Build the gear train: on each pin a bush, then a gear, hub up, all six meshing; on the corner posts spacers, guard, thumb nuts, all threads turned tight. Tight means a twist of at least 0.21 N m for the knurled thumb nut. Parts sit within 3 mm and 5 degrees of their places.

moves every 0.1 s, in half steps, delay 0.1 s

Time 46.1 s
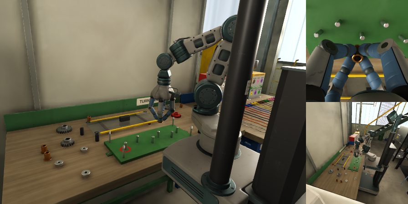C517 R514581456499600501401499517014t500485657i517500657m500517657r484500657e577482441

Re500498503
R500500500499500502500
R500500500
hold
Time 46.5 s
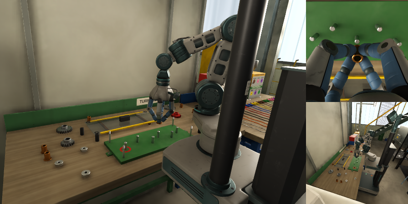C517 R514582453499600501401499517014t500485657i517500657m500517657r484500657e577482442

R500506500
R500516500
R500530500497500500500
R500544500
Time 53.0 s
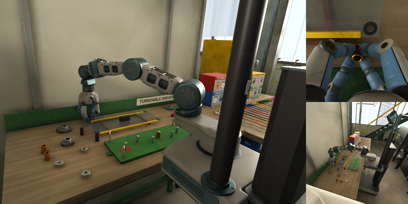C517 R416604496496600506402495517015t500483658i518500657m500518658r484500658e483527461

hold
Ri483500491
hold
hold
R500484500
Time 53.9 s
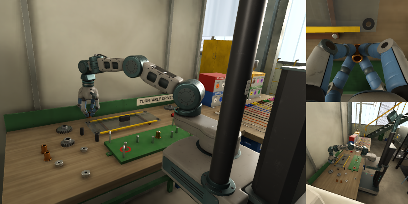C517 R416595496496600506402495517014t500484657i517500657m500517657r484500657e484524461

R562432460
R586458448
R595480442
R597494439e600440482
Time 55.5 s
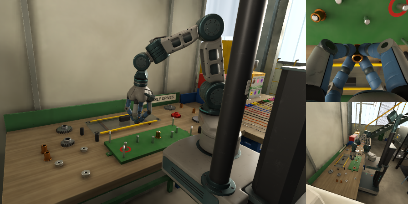C517 R490582450495600507402494517014t500484657i517500657m500517657r484500657e554482445

R583498448
R562498460
R540500474
R516500487
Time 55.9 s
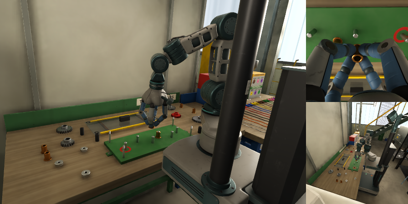C517 R506582440495600507402494517014t500484657i517500657m500517657r484500657e569480444

R503500495498500499500
hold
Rt500511495i483501491r517501490
hold
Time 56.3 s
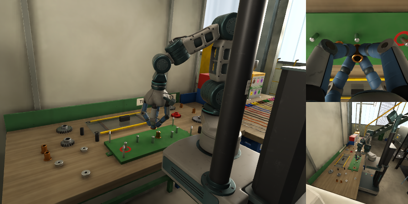C517 R507582439496600506402495517014t500484657i517500657m500517657r484500657e571480444

R500504500
R500516500
R500530500
R500542500498500499500
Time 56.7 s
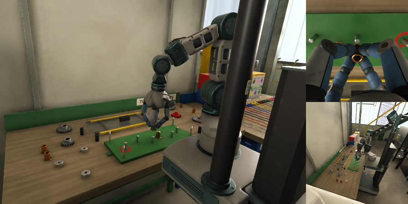C517 R507584439496600506402495517014t500484657i517500657m500517657r485500657e570480444

R502544501
R502536501499500502500
R500530500
R500534500
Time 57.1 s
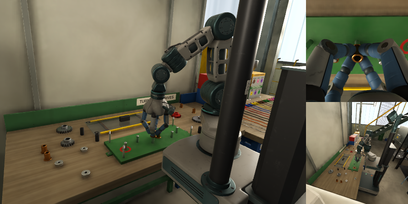C517 R507593439496600505402495517014t500484657i517500657m500517657r485500657e564480443

R500538500e474510492
R500534500e478510489
R503522500e486508492
hold
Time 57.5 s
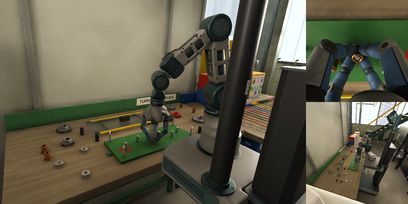C517 R507600439496600505402495517014t500484657i517500657m500517657r485500657e559482442

R500502500
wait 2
Rt500506498i491500496m501490496r509500496
R500500500500498500500t500501500i501500500m500501500r501500500
Rt500498500i502500500m500502500r498500500
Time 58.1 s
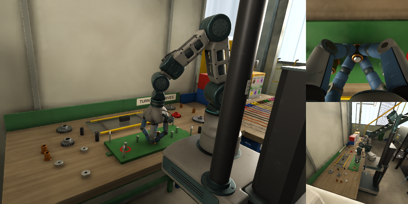C517 R507600439496600505402495517015t500484658i517500657m500517658r484500657e559482441

R500496500500500500500t500496500i504500500m500504500r496500500
R500484500500502500500t500491499i508500499m500508499r491500499
R498468499t500491500i508500500r491500500
R492442497t500494500i505500500m500505500r494500500
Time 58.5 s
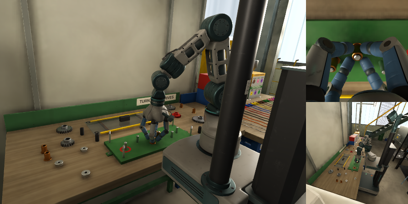C517 R507598439496600505402495517027t500477658i523500657m500523658r478500657e560482441

R479422492t500498500
R447432482498500499500
R415456472t500498500i502500500m500502500r497500500
R393480464498500496500
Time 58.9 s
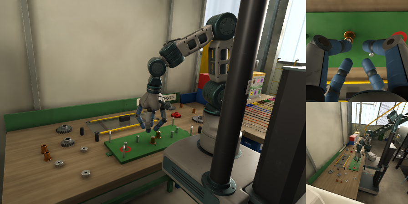C517 R500585437496600504402495517034t500474657i526500657m500526658r474500657e564481442

R390492462
R391500460
R391500460500500500500
R390500462
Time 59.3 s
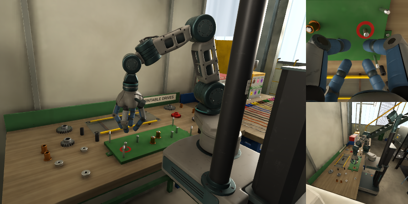C517 R477583429498600504402497517038t500471658i528500657m500528658r472500657e544484440

R392500463497500500500
R393500461
R393500461e408542474
R391502460499498502500
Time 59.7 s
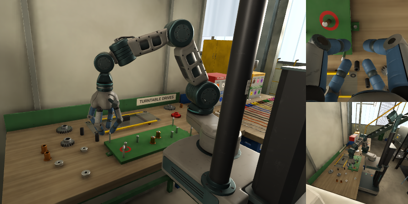C517 R455583420499600502402498517038t500471658i528500657m500528658r471500657e523489435

R392502463
R392500463497500500500
R393500461
R392504463498500499500
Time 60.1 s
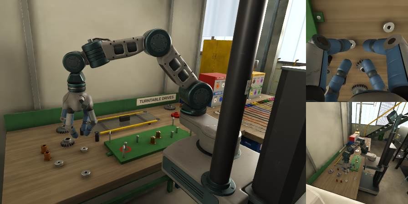C517 R432583412500600501401499517038t500471658i528500657m500528658r471500657e503499429

R394514462
R404530467
R420544471499500502500
R449544482
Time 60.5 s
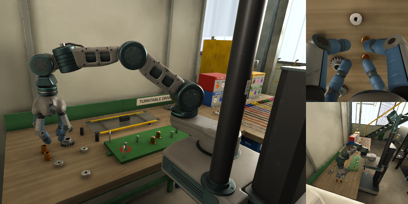C517 R412587405501600500401501517038t500471658i528500657m500528658r471500657e483510421

R477538494
R494520501
hold
hold
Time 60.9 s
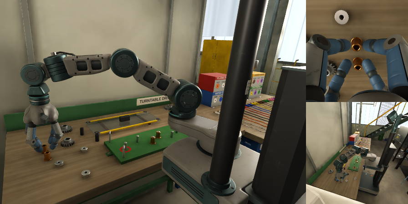C517 R407594403500600500401500517038t500471658i528500657m500528658r471500657e476517418

hold
hold
hold
R502510501t500506500i496500500m500495500r505500500
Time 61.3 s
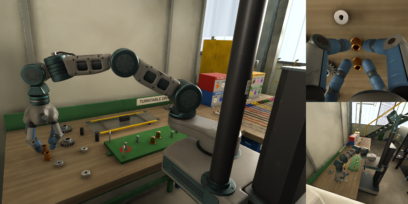C517 R407594403500600500401500517038t500471658i528500657m500528658r471500657e476516418

R502522501
R502534501i496500500m500495500
R500540503i499500500m500499500r501500500
R502536501t500505498i494500498m500494498r506500498
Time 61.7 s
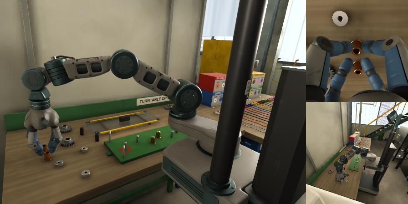C517 R407599403500600500401500517027t500477658i525500657m500523658r476500657e476518418

R502526501t500501500i498500500m500499500r502500500
R500514500t500504498i495500498m500494498r505500498
Rt500498501i500500501m500501501r499500501
Rr499500501
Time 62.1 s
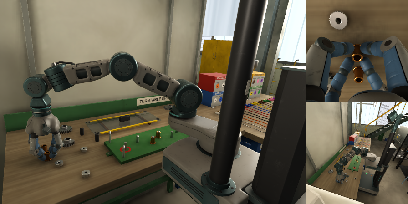C517 R407604404500600500401500517021t500480657i521500656m500520657r479500656e475520418

Rt500503501i498500501m500497501r502500501
Ri497500501r504500501
Rt500505500i496500500m500495500r505500500
Rt500501500i496500500r505500500
Ri495500500m500500499r506500500
Rt500504499i497500499m500495498r504500499
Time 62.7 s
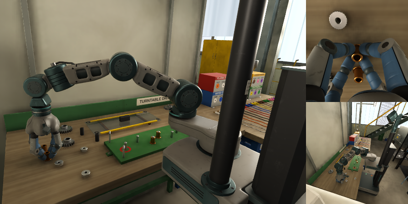C517 R407604404500600500401500517018t500482658i518500658m500518658r483500658e475520418

Rt500509496i491500495m500488494r510500494
Rt500513494i484500491m500482491r516500490
Rt500513493i482500490m500480490r518500489
Rm500481490
hold
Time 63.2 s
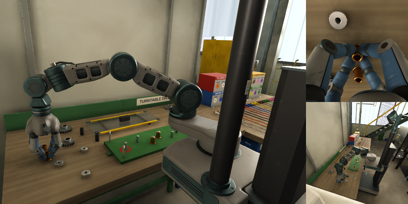C517 R407604404500600500401500517014t500484657i517500657m500517657r484500657e475520418

Rr516500491
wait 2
R500484500e503500502
R503466500e508492503
R506436502500502500500
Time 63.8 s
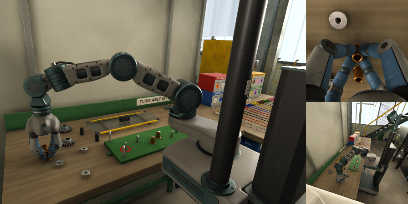C517 R407603404500600500401500517014t500484657i517500657m500517657r484500657e475520418

R514416505500504500500
R542416513499506502500
R578434521500508500500
R603460528500508500500
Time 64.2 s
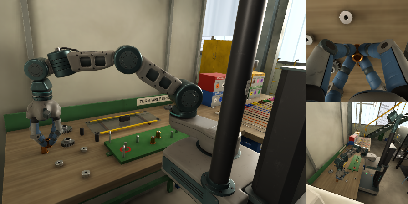C517 R411588404499600500402500519014t500484657i517500657m500517657r484500657e481512420

R610482528500508500500
R611494529498508499500
R613496531498508499500
R615498532498506499500
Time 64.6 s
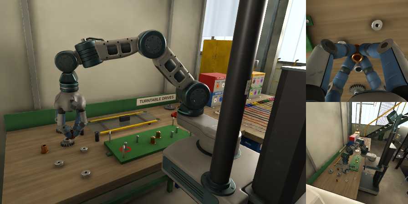C517 R432583410498600500403499525014t500484657i517500657m500517657r484500657e501499428

R614498529498506499500e599466533
R614498529498506499500
R613496531498506499500
R607496529500506497500
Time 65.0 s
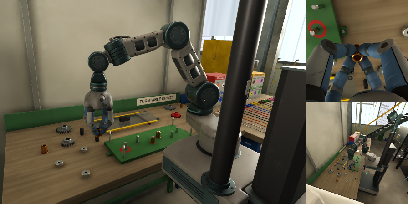C517 R456582417498600499404498529014t500484657i517500657m500517657r484500657e522490434

R596498526500506497500t500511494i482500490m501481490
R574500520
R548500512
R523498506500502497500
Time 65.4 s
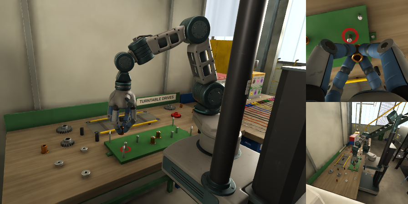C517 R475582422498600499406498533014t500484657i517500657m500517657r484500657e540485439

hold
R500500500500500500500
hold
hold
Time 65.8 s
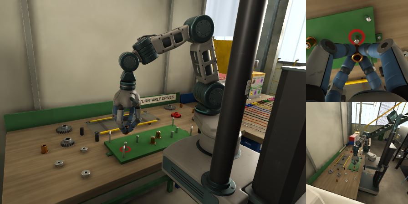C517 R478582423498600498406499534014t500484657i517500657m500517657r484500657e542484439

R500510500
R500524500
R500538500m501482490r516501491
R500546500502500501500m501482490r516501491
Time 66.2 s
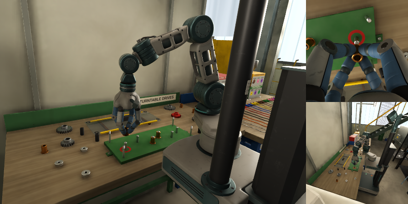C517 R478584423498600499406499534014t500484657i517500657m500517657r484500657e541484439

R500542500m501482490r516501491
R500534500m501482490r516501491
R500532500m501482490r516501491
R500536500i482501489m501482490r516501491
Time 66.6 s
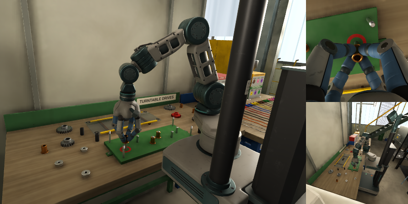C517 R478593423498600499406498533014t500484657i517500657m500517657r484500657e537486438

R500536500i482501489m501482490r516501491
R500530500i482501490m501482490r516501491
R500516500i482501490m501482490r516501491
Ri482501490m501482490r516501491
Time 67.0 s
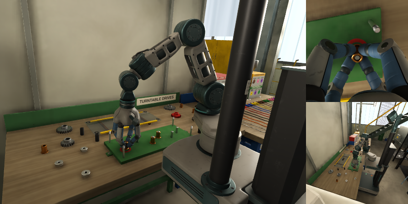C517 R478600423498600499406498534014t500484657i517500657m500517657r484500657e533488437

Ri482501490m501482490r516501491
R500500500i482501490m501482490r516501491
Ri482501490m502482490r516501491
Rt500506498i491500496m501491496r508500496
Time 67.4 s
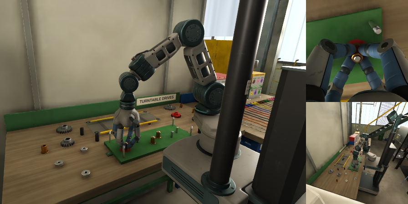C517 R478600423498600499406498534014t500484657i517500657m500517657r484500657e533488437

Rt500499500i499500500m500499500r499500500
Rt500498500i502500500m500502500r498500500
R500498500t500496500i504500500m500504500r496500500
R500492500t500492500i508500500m500508500r492500500
R500478500t500492500i509500500m500508500r492500500
R496456499t500495500i505500500m500505500r494500500
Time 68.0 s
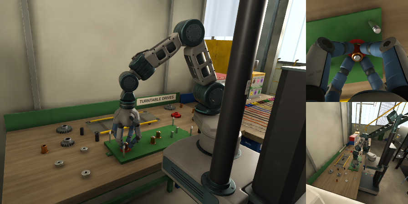C517 R478599423498600499406498534026t500477657i523500657m500522658r478500657e534488437

R488430499500498500500
R463426496501496498500t500497500i502500500m500503500r497500500
R429444494501494498500
R399470490501494498500t500498500
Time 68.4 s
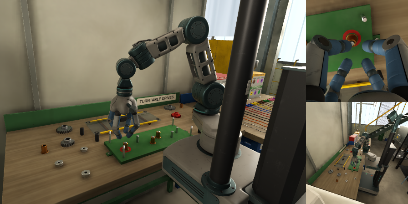C517 R473586422498600499405498532035t500473657i527500657m500527658r473500657e537486438

R388488489501494498500
R388496489500494500500e405542485
R386500488500494500500
R388502489500494500500
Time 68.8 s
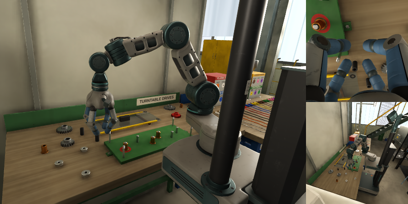C517 R451583420499600499404499528038t500472657i528500657m500529658r472500657e520491435

R386502488502494501500
R386502488502494501500
R388500489502494501500
R388504489500494503500
